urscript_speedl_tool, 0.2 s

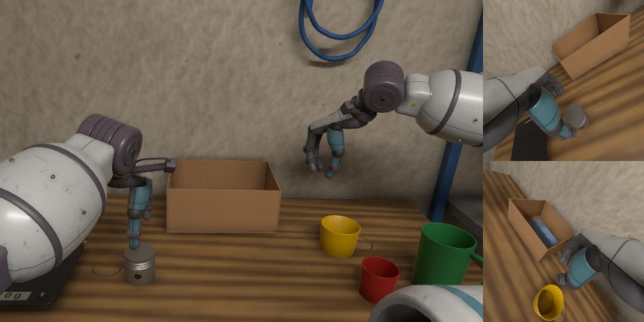R 224 348 908, 0 100 0, -54 0 84, 26, tips 21 35 153, 30 81 155, 6 82 154. L -188 438 734, 1 100 1, 9 0 -100, 91, tips 21 -2 153, 30 -114 155, 5 -114 154. Camera 1447, 2 35 93, 100 -7 0

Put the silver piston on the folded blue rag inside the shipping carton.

speedl(in_tool([-0.001, 0.001, 0.002, 0.00, 0.00, 0.00]), a=5) # right
rq_move(198) # right
set_thumb([0.000, 0.000, 0.000]) # right
set_index([0.000, 0.000, 0.000]) # right
set_middle([0.000, 0.000, 0.000]) # right
speedl(in_tool([-0.002, 0.009, 0.011, 0.00, 0.00, 0.00]), a=5) # left
rq_move(58) # left
set_thumb([0.000, 0.000, 0.000]) # left
set_index([0.000, 0.000, 0.000]) # left
set_middle([0.000, 0.000, 0.000]) # left
